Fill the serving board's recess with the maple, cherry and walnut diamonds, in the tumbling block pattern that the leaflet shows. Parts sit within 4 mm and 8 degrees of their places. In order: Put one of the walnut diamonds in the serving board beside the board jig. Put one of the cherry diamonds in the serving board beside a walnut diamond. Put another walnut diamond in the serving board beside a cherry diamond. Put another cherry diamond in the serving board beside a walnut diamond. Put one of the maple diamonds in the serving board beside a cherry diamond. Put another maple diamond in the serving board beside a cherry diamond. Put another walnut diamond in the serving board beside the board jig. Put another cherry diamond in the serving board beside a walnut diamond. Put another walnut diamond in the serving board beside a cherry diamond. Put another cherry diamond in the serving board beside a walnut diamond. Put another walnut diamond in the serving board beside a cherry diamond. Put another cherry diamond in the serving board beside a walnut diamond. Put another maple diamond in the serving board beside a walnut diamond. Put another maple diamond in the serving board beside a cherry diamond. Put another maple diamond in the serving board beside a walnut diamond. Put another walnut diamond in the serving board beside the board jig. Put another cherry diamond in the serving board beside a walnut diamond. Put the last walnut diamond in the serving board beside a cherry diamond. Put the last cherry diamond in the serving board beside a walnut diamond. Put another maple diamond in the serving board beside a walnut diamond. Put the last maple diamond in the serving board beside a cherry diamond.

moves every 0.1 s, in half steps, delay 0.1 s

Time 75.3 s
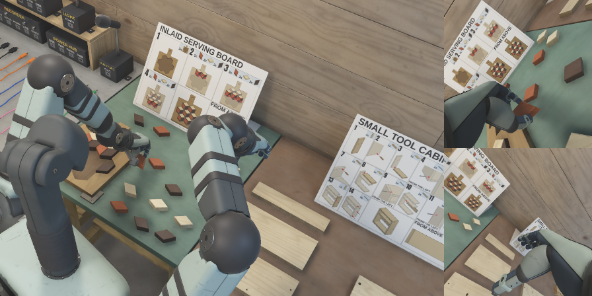C547 R534705429500600500567500574080t513490603i518589604m503590605r489590602e519654342 L462772483500600500437500423015t513480604i513442605m505463553r491465548e423661441

L409498499502536501500m500499499r500499499
L409498499500536500500
L412498499500534500500e418512504
L420500498502532501500e456508502
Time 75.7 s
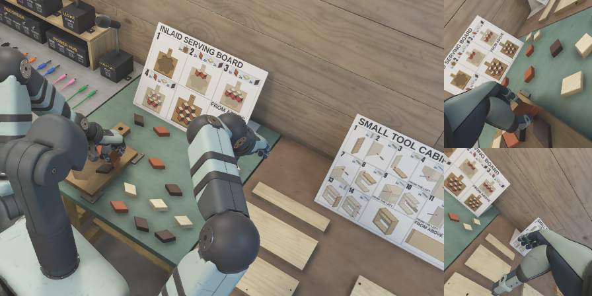C547 R534705429500600500567500574080t513490603i518589604m503590605r489590602e519654342 L442772483501600500419500441015t513480604i513442605m505462552r491464547e401663443

L443508496502524501500e492508509
L466514497502516501500e510512516
L484510500500508500500e511510512
L494502498e506504505
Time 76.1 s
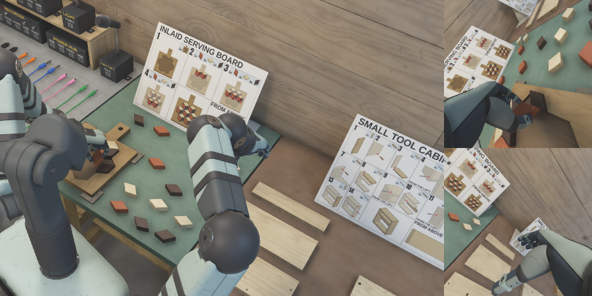C547 R534705429500600500567500574080t513490603i518589604m503590605r489590602e519654342 L434775484500600500412500452015t513480604i513442605m505462552r491464547e401665445

Le502500501
hold
hold
L501498498
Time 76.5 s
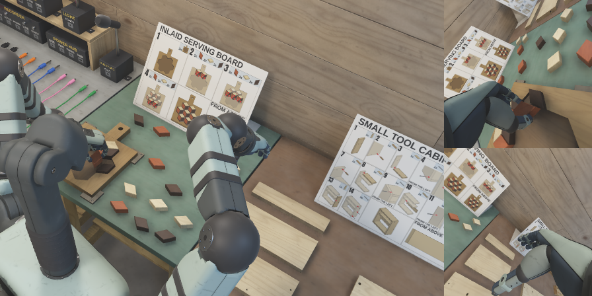C547 R534705429500600500567500574080t513490603i518589604m503590605r489590602e519654342 L434774483501600500412501452015t513480604i513442605m505462552r491464547e401665445

L503498500
hold
L503498497
hold
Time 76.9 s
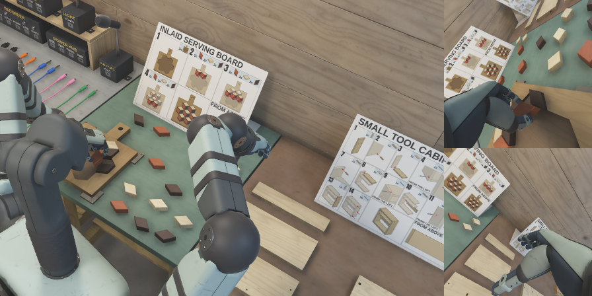C547 R534705429500600500567500574080t513490603i518589604m503590605r489590602e519654342 L434774484501600500412501452015t513480604i513442605m505462552r491464547e401665445

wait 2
L498500496
L498504493500502500500
L496506492
L498504493
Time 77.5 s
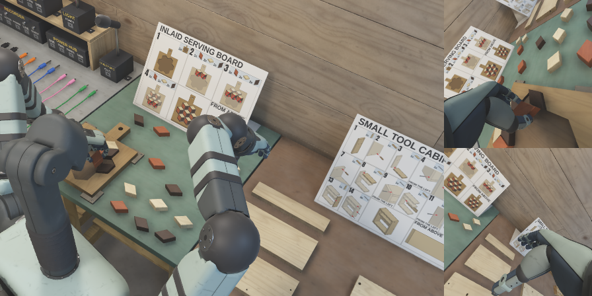C547 R534705429500600500567500574080t513490603i518589604m503590605r489590602e519654342 L434775483501600500412500453015t513480604i513442605m505462552r491464547e401665446

L500504497
L501504498
L501506498
L501506498
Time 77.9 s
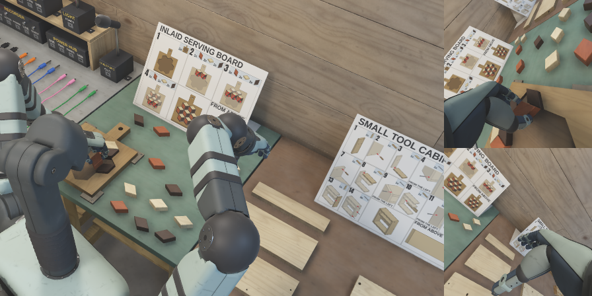C547 R534705429500600500567500574080t513490603i518589604m503590605r489590602e519654342 L434777483501600500412500453015t513480604i513442605m505462552r491464547e401666447

L503508500t502486497
L503510500
L501510498
L498508496
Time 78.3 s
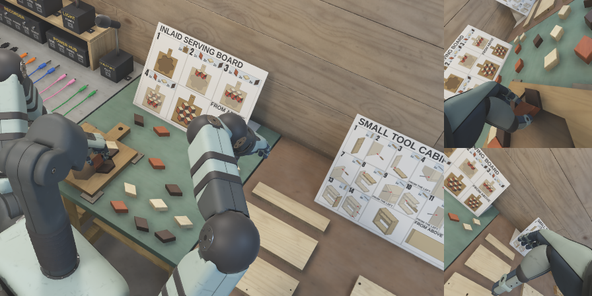C547 R534705429500600500567500574080t513490603i518589604m503590605r489590602e519654342 L434779483501600500412500453015t514480605i513442605m505462552r491464547e401668449

L500506494
L500506494
L501506496
hold
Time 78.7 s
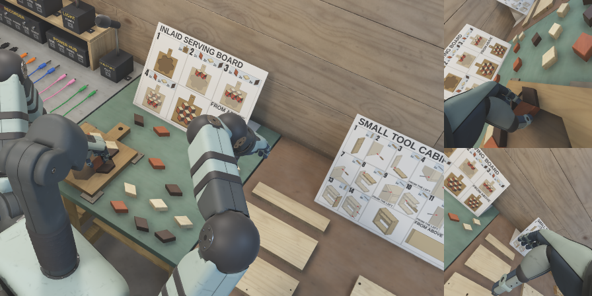C547 R534705429500600500567500574080t513490603i518589604m503590605r489590602e519654342 L434781483501600500412500453015t514480605i513442605m505462552r491464547e401669450

hold
hold
L500500497
Lt501490498i501509498
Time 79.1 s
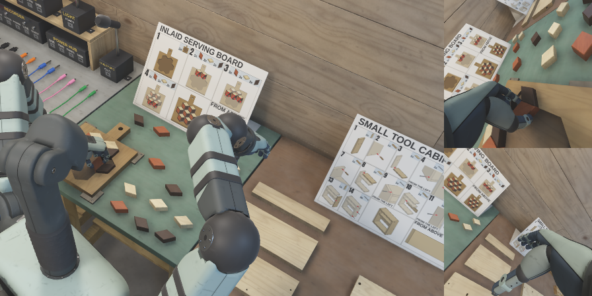C547 R534705429500600500567500574080t513490603i518589604m503590605r489590602e519654342 L434781483501600500412500453015t514480605i513442605m505462552r491464547e401669450

Lt500497500i500503500
Lt500501500i500499500
hold
Lt500501500i500499500
Lt500501500
Lt500503500i500497500
Lt500504500i500496500
hold
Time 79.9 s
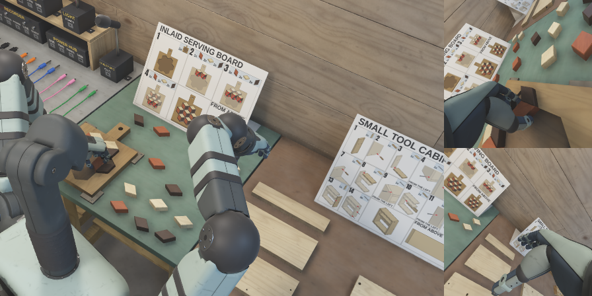C547 R534705429500600500567500574080t513490603i518589604m503590605r489590602e519654342 L434781483501600500412500453020t513483605i513438605m505462552r491464547e401670450

Lt500503500m500501504r500501504
Lm500502506r500502505
Lm500500506r500502506
Lm500500505r500501505
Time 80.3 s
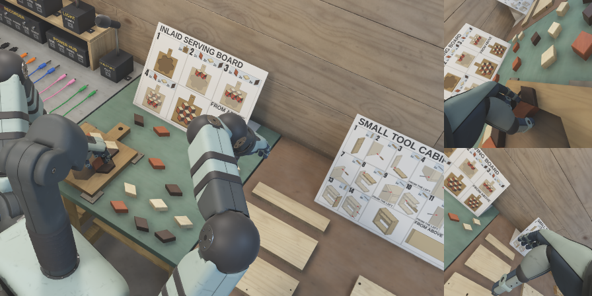C547 R534705429500600500567500574080t513490603i518589604m503590605r489590602e519654342 L434781483501600500412500453024t513486605i513435605m505463557r491466551e401670450

Lm500500504
Lm500501504r500500502
Lt499500500
hold
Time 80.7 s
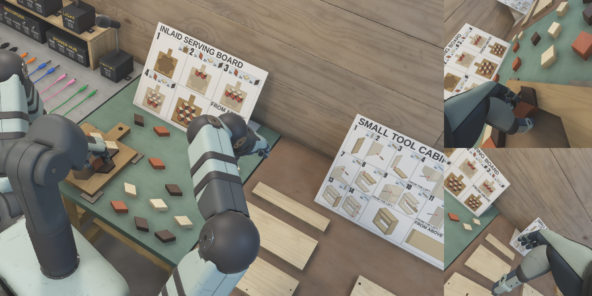C547 R534705429500600500567500574080t513490603i518589604m503590605r489590602e519654342 L434781483501600500412500453024t513486605i513435605m505464562r491466555e401670450

hold
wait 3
L498478496
L505460494
L534454487
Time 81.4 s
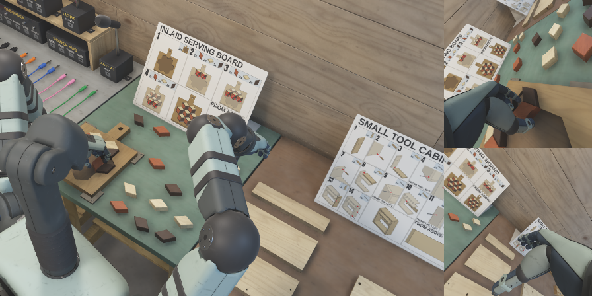C547 R534705429500600500567500574080t513490603i518589604m503590605r489590602e519654342 L434777483501600500412501453024t512486605i513435605m505464563r491466555e401667447

L568462478500498500500
L594478472500496500500
L607494469
L611502468499498502500
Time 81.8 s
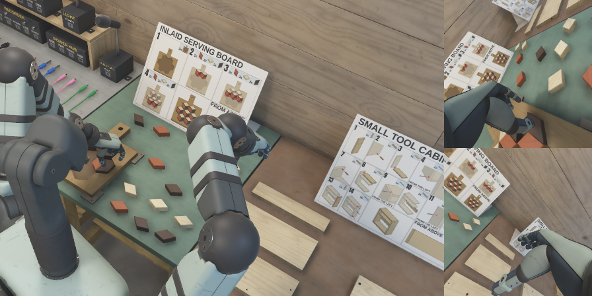C547 R534705429500600500567500574080t513490603i518589604m503590605r489590602e519654342 L452772478500600500413500451024t512486605i513435605m505464563r491466555e414662443

L609502466500498500500
L609500466500496500500
L608500468
L605500468500498500500
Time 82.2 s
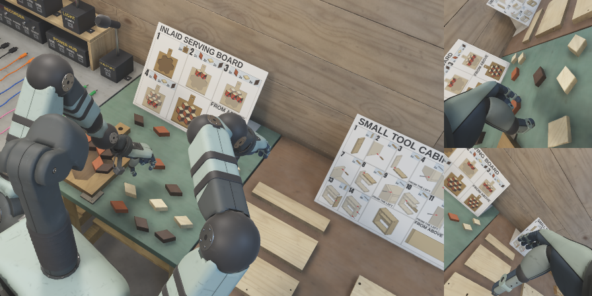C547 R534705429500600500567500574080t513490603i518589604m503590605r489590602e519653342 L475773471500600500414499449024t512486605i513435605m505464563r491466555e433662437

L599502469500498500500
L579502475
L554500483501498498500
L526498491
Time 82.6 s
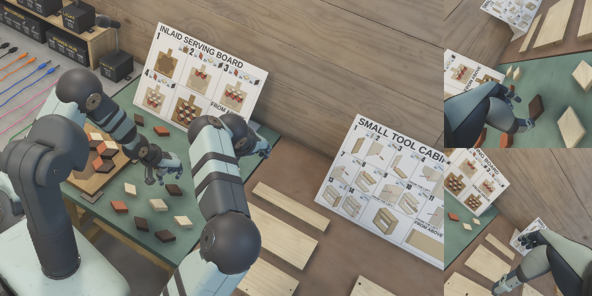C547 R535705429500600500567500574080t513490603i518589604m503590605r489590602e519653342 L492773466499600500414499448024t512486605i513435605m505464563r491466555e446664431

hold
hold
hold
hold
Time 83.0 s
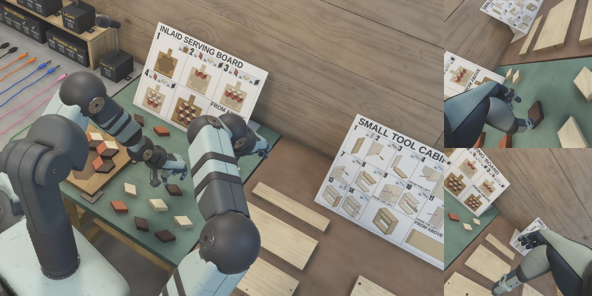C547 R534705429500600500567500574080t513490603i518589604m503590605r489590602e519653342 L493773466500600500415500448024t512486605i513435605m505464563r491466555e446664430

hold
hold
L497498500
hold
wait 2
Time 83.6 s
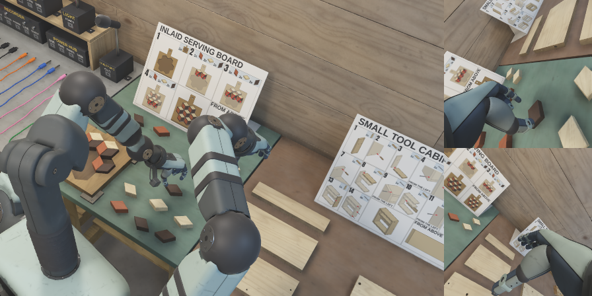C547 R534705429500600500567500574080t513490603i518589604m503590605r489590602e519653342 L493773466500600500415500448024t512486605i513435605m505464563r491466555e446664431

L501510498
L501522498
L500534500500498500500
L500538500
